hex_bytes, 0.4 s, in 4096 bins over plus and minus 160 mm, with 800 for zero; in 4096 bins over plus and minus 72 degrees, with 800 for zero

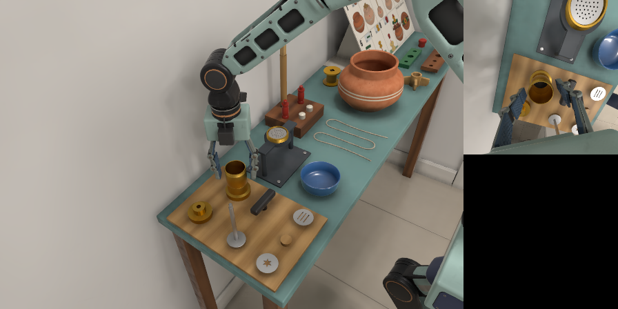R -59 635 632, 0 100 0, 99 0 -11, 75. Base. Camera 724, -7 67 74, 99 11 0

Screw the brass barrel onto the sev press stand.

8007FE7FB800800800AB2800800800
